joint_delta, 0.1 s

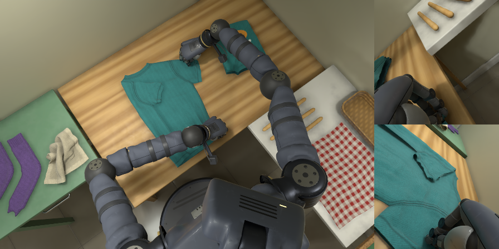R joints 70 25 -82 35 123 -64 -90, 670 -199 816, 8 6 -99, 13 99 7, 0, tips 13 51 123, 23 48 125, 2 49 126, -13 47 121, -28 50 109. L joints 60 10 -95 104 48 -50 18, 339 -158 816, 0 -3 -100, -14 99 -3, 0, tips 14 -48 121, 25 -52 125, 3 -56 126, -13 -48 122, -27 -50 110. Torso joints 695. Base. Camera 145 68 1990, 23 -12 -96, -43 -90 0

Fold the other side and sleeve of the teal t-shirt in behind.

R504507500514497500510500t502485501i499509500m501510500r500513500l500510500 L499500499498500501499500t506475486i495517492m502513494r500500500l500500500 B500500500
